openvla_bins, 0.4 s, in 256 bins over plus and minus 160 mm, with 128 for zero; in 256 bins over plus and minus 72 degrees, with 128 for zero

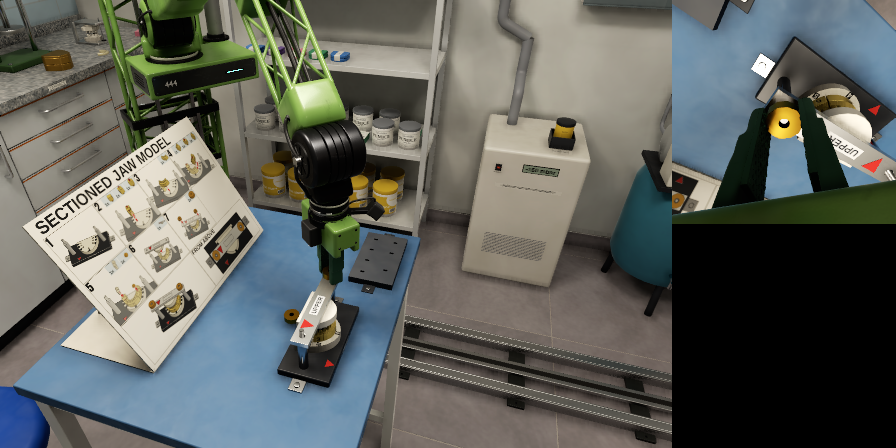R -9 94 851, 1 82 57, 52 48 -71, 26. Base. Camera 1513, -1 -82 -57

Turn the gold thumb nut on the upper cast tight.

128 128 128 129 179 163 0 128 128 128
